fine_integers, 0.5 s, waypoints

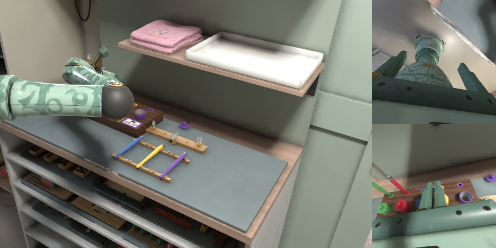R 541 -434 1050, 83 -35 -44, -40 -92 -1, 5. L 348 -2 1213, 0 0 -100, 0 -100 0, 110. Base. Camera -634 -789 1609, 85 7 -52, 11 -99 5
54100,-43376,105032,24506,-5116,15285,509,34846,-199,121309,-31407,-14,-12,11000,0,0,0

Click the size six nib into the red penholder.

63499,-32392,107452,23673,-10545,10673,0,34874,-164,121317,-31421,-16,-4,11000,-7,-11,-3
